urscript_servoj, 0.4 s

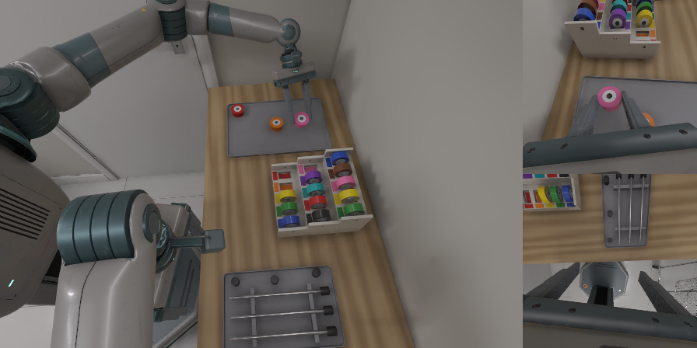R joints 98 18 -79 119 -77 98 -77, 442 -5 1061, 0 0 -100, 0 -100 0, 128. L joints 74 69 -83 68 123 -67 -79, 647 533 885, 26 -53 -81, -92 -40 -3, 49. Torso joints 689. Base. Camera 600 -58 1556, -8 47 -88, 99 11 -3
servoj([1.7103, 0.3063, -1.3800, 2.0801, -1.3405, 1.7071, -1.3389]) # right
rq_move(0) # right
servoj([1.2898, 1.2059, -1.4562, 1.1850, 2.1548, -1.1779, -1.3724]) # left
rq_move(158) # left
set_torso([0.689])
set_base([0.000, 0.000, 0.0000])

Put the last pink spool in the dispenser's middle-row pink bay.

servoj([1.7091, 0.3059, -1.3810, 2.0804, -1.3425, 1.7063, -1.3387]) # right
servoj([1.5732, 1.0981, -1.5876, 1.4303, 1.7398, -1.3645, -0.9191]) # left
rq_move(166) # left
set_base([0.000, 0.000, 0.0002])
